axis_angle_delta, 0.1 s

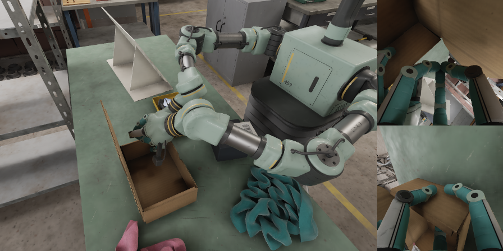R 674 -82 893, 60 -5 -80, -64 57 -51, 18, tips 0 -15 147, 15 8 147, -16 10 147. L 720 -65 986, 49 -66 -57, 87 28 41, 2, tips 0 9 145, 7 -4 145, -8 -4 145. Base. Camera 809 388 1460, -36 -61 -71, -87 49 3

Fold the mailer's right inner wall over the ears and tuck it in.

right position: 0.0 0.0 -0.1; gripper: 1.6; thumb: 0.0 -0.2 0.0; index: -0.6 -0.3 -0.1; middle: 0.1 0.0 0.0
left position: 0.9 -1.6 -1.5; rotation: 0.75 0.23 0.62 0.1; gripper: 0.0; thumb: 0.0 -1.1 -0.6; index: -1.4 0.8 -0.9; middle: 1.4 0.8 -0.9
base: 0.0 0.0 0.0
